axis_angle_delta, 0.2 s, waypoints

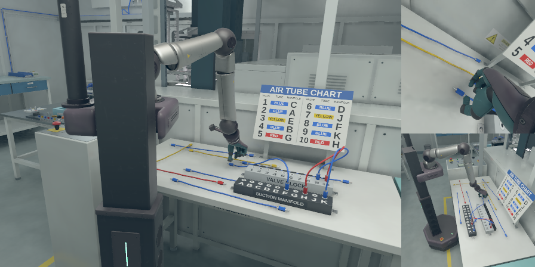R 473 -320 30, 2 4 -100, 86 -50 0, 14, tips 17 27 107, 17 68 107, 6 44 74, -10 40 67, -21 39 60. Base. Camera -822 -265 554, 95 8 -29, 9 -100 2

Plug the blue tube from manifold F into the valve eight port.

position: 0.4 0.5 -2.8; rotation: 0.51 -0.30 -0.81 3.4; gripper: 1.4; thumb: 0.0 0.1 -0.1; index: -0.1 0.0 0.0; middle: -0.1 0.0 0.0; ring: 0.0 0.0 -0.1; little: 0.0 0.0 0.0
